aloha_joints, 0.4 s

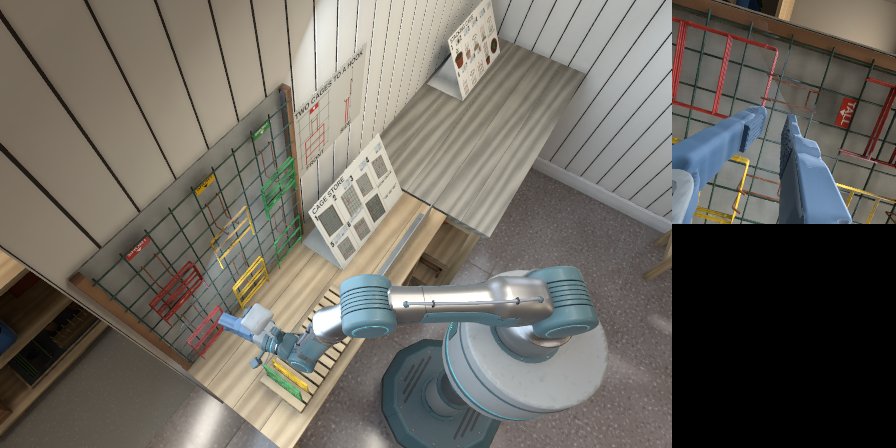R joints -38 78 87 28 -73 84, 699 389 280, 98 20 -7, 7 0 100, 23. Torso joints 419. Base. Camera 254 536 1467, 27 -42 -87, -82 -57 2
[-0.671, 1.361, 1.516, 0.490, -1.269, 1.467, 0.26, 0.419, 0.000, 0.000, 0.000]

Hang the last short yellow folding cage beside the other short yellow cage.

[-0.579, 1.313, 1.719, 0.120, -1.389, 1.576, 0.27, 0.419, 0.000, 0.000, 0.000]
